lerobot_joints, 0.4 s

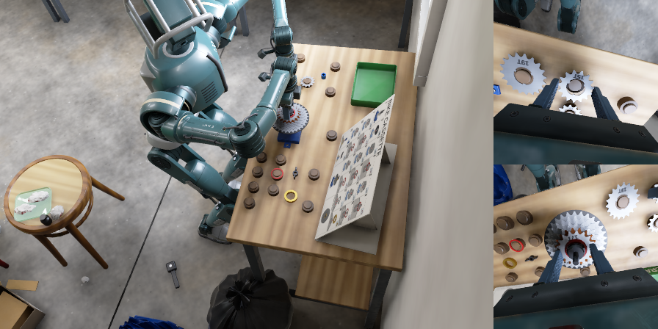R joints 105 16 -96 105 -76 85 -94, 376 1 133, 0 0 -100, -2 100 0, 51. L joints 101 66 -112 137 -96 78 -107, 310 231 36, 1 -1 -100, -3 100 -1, 63. Torso joints 331. Base. Camera 691 -1012 1462, -25 48 -84, 95 27 -13
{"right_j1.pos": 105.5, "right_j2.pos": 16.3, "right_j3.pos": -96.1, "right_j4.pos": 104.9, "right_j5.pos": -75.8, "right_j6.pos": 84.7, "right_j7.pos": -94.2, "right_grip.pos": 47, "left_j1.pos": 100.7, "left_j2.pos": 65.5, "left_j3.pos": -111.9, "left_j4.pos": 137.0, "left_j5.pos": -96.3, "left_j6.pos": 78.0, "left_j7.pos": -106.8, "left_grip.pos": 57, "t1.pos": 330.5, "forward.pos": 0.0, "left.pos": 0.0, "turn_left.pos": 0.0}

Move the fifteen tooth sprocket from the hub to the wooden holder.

{"right_j1.pos": 104.6, "right_j2.pos": 16.3, "right_j3.pos": -96.7, "right_j4.pos": 105.1, "right_j5.pos": -76.9, "right_j6.pos": 84.0, "right_j7.pos": -94.5, "right_grip.pos": 47, "left_j1.pos": 99.0, "left_j2.pos": 64.9, "left_j3.pos": -112.7, "left_j4.pos": 136.5, "left_j5.pos": -98.4, "left_j6.pos": 76.7, "left_j7.pos": -106.2, "left_grip.pos": 48, "t1.pos": 330.6, "forward.pos": 0.0, "left.pos": 0.0, "turn_left.pos": 0.0}
